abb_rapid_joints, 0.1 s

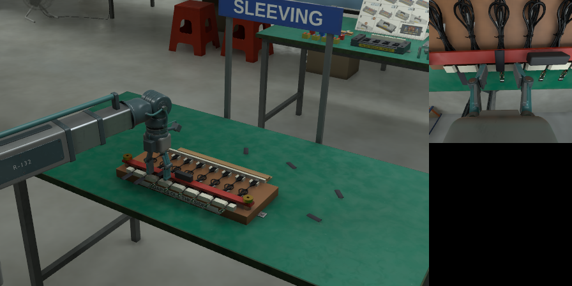R joints -18 93 76 76 0 -93 -15, 632 188 64, 0 0 -100, 55 -84 0, 53. Torso joints 546. Base. Camera 186 -1218 903, 37 81 -45, 91 -41 1
MoveAbsJ [-17.8,93.3,76.0,76.0,0.2,-93.3,-15.4], vmax, fine, tool0;
g_MoveTo 52.8;
Set_torso [546.1];
Set_base [0.0,0.0,0.0];

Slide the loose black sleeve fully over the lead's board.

g_MoveTo 12.8;
